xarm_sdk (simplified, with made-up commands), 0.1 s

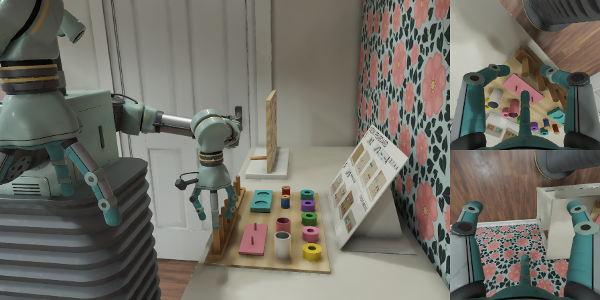R 304 -410 351, 0 0 -100, 57 82 0, 142, tips 0 -82 147, 71 41 147, -71 41 147. L 402 38 122, 0 0 -100, -96 28 0, 57, tips 0 37 146, 32 -19 146, -32 -18 146. Base. Camera 598 -770 530, -19 95 -26, 98 18 -5
right.set_servo_cartesian([304.2, -410.5, 350.8, 179.9, -0.2, 145.2])
right.set_gripper_position(850)
right.move_thumb(0.0, -81.9, 146.7)
right.move_index(70.7, 40.8, 146.7)
right.move_middle(-70.7, 40.8, 146.7)
left.set_servo_cartesian([402.1, 38.3, 122.3, -179.9, 0.2, -106.1])
left.set_gripper_position(343)
left.move_thumb(0.0, 36.7, 146.4)
left.move_index(31.7, -18.8, 146.0)
left.move_middle(-31.8, -18.0, 146.3)
base.move(0.0, 0.0, 0.0)

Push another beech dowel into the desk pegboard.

right.set_servo_cartesian([304.3, -410.8, 350.7, 179.9, -0.2, 145.2])
right.move_thumb(0.0, -81.8, 146.7)
left.set_servo_cartesian([401.7, 38.2, 118.2, -179.9, 0.2, -106.1])
left.set_gripper_position(325)
left.move_thumb(0.0, 32.8, 146.4)
left.move_index(28.7, -16.9, 146.0)
left.move_middle(-28.4, -16.2, 146.3)
base.move(-0.1, 0.0, 0.0)
